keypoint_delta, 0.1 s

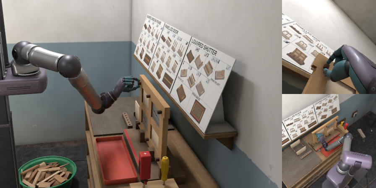R -4 559 1652, 97 2 23, 1 -100 1, 7, tips 15 32 123, 16 63 124, 7 44 73, -10 40 65, -21 39 58. Camera 1653, 1 35 94, 100 -3 0

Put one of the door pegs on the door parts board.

R505500501499504499500495500t500499501i500501501m500500501r500500501l500500501
